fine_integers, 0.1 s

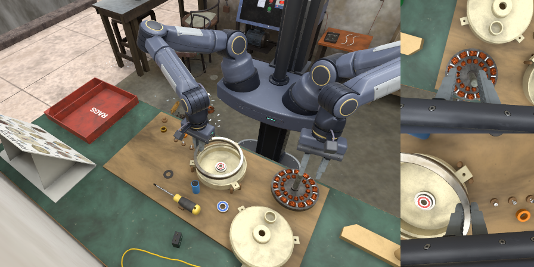R 466 -97 948, 0 -2 -100, 0 -100 2, 11. L 438 275 1045, 29 5 -95, 19 -98 0, 33. Base. Camera 916 270 1673, -52 -41 -75, -56 83 -7
46644,-9705,94799,31247,-40,66,1102,43834,27472,104508,-30655,-2948,-4656,3292,0,0,0

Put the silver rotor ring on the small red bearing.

46348,-8970,93532,31414,-14,42,0,43829,27467,104512,-30652,-2943,-4660,3292,0,-1,-3
